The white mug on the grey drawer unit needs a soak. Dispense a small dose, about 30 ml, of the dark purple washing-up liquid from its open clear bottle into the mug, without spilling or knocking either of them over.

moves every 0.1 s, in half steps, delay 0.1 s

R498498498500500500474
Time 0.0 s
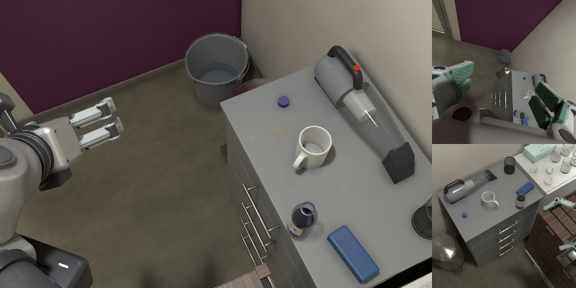C565 R443647331507573568596476516112

R506498504500506502500
R521496513502514506500
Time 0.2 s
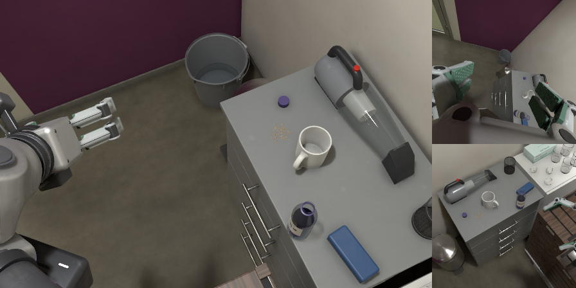C565 R443647331507573568596476516112

R535496522505522510500
R546498528505528512500
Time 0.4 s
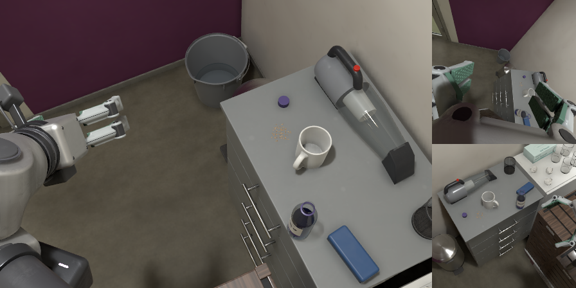C565 R446647333509573568597479509112

R550500529505532512500
R552504529507532512500
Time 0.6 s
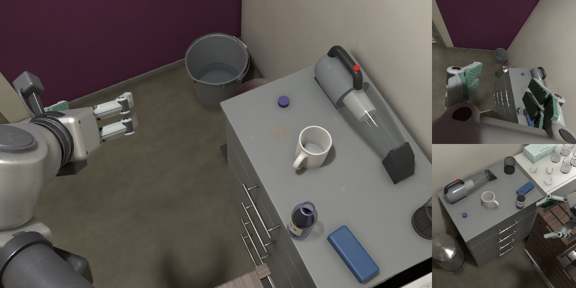C565 R452647336514573567599484498085

R552510527507534512500
R554514527507534512500
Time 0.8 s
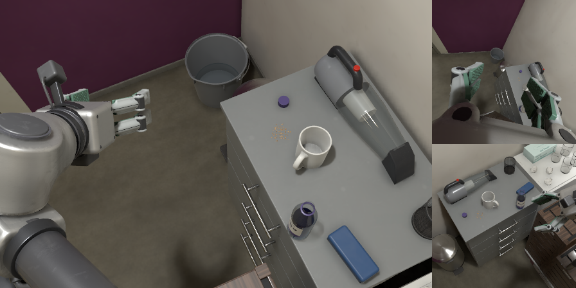C565 R458648340518572567598489485086

R551518525507534510500
R551524521507534510500
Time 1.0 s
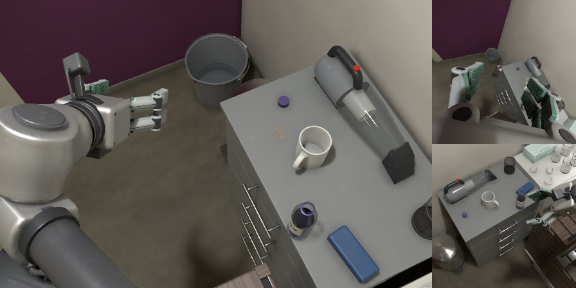C565 R464650343524571566596493473086

R551530519506534508500
R551536519506534508500
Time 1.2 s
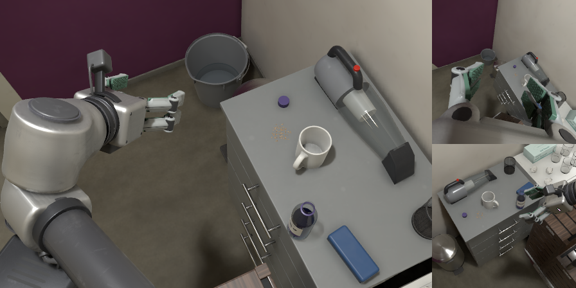C565 R469653346530571564592498460086

R549542517506536506500
R551548513504536506500
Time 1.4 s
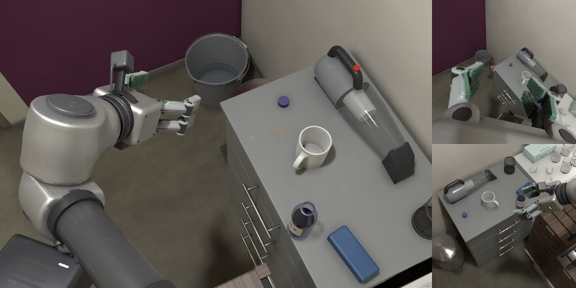C565 R475658348536570561586501448086

R551558509504536504500
R548566505506534502500
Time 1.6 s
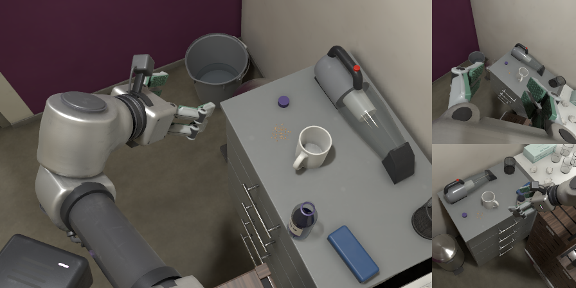C565 R481664350542571557578504437086

R548574501506534500500
R546582494504534498500
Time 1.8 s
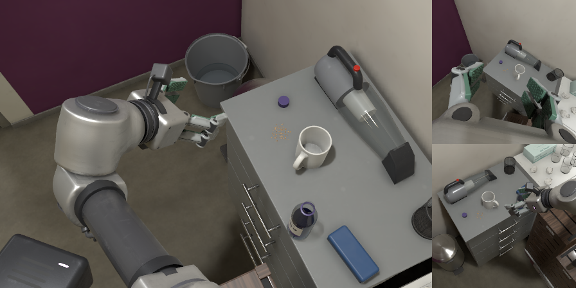C565 R485670350548570554571506430086

R543586488504534496500
R541588484504530496500
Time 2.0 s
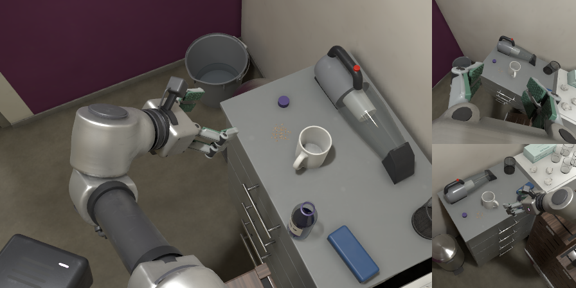C565 R492682350556568547559507419086

R541590478504528494500
R539588472504526492500
